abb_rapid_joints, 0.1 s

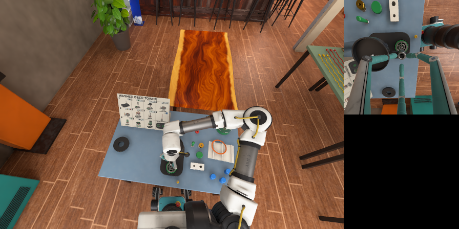R joints 117 26 -108 124 -77 73 133, 326 -5 228, 0 0 -100, -77 64 0, 32, tips 0 -23 199, 19 11 199, -19 11 199. Torso joints 304. Base. Camera 109 -6 1115, 53 -1 -85, -2 -100 0
MoveAbsJ [116.6,25.5,-108.0,124.3,-77.3,72.6,133.5], vmax, fine, tool0;
g_MoveTo 31.9;
Set_thumb [0.0,-22.6,199.4];
Set_index [18.8,11.5,199.2];
Set_middle [-19.3,11.5,199.4];
Set_torso [303.8];
Set_base [0.0,0.0,0.0];

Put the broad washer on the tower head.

MoveAbsJ [117.2,26.7,-107.7,124.6,-77.0,73.2,131.9], vmax, fine, tool0;
g_MoveTo 39.1;
Set_thumb [0.0,-28.6,199.4];
Set_index [24.3,14.0,199.2];
Set_middle [-24.8,14.0,199.4];
